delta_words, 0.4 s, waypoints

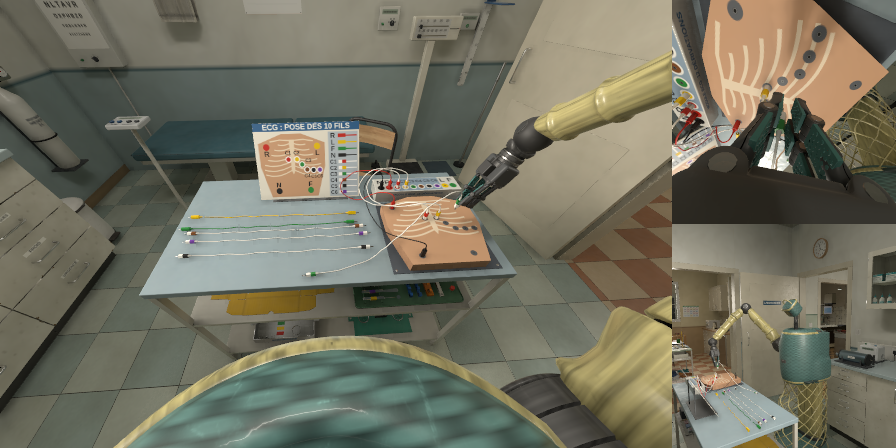R 425 479 554, -38 92 -4, 7 -2 -100, 14. Base. Head -8 47. Camera 1455, 0 73 68, 100 0 0

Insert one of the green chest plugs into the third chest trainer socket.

R left 3 down 60 away 12 tipaway 1 close 6 B500500500
